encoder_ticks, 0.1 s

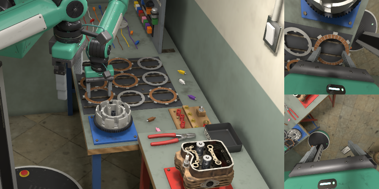R joints 156 82 -132 124 -70 105 -139, 394 -423 502, 0 0 -100, 0 -100 0, 110. L joints 55 48 -109 129 -140 73 27, 296 184 50, 1 -1 -100, -91 -42 0, 73. Torso joints 769. Base. Camera 728 -1354 1138, -14 82 -56, 98 20 5
3823,2976,549,3453,1255,3245,470,110,2672,2599,803,3515,460,2877,2358,73,769,0,0,2048

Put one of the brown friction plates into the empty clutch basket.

3823,2976,549,3453,1255,3245,470,110,2727,2574,834,3557,537,2934,2375,76,769,0,0,2048
